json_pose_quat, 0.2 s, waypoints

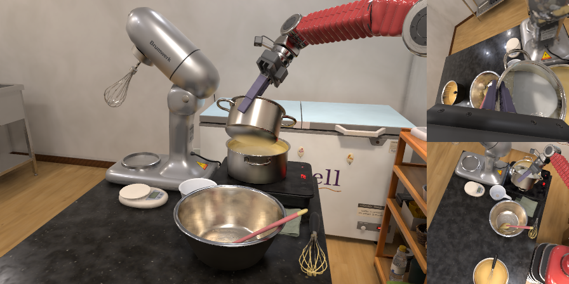R 555 -382 1126, 49 40 -78, -15 -84 -53, 10. Camera 425 500 1335, 23 -92 -33, -97 -24 0
{"arm": {"position": [0.555, -0.382, 1.126], "rotation": [0.248, -0.932, 0.139, -0.226], "gripper": 0.010}}

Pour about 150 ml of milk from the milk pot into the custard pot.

{"arm": {"position": [0.553, -0.388, 1.133], "rotation": [0.276, -0.923, 0.144, -0.227], "gripper": 0.000}}
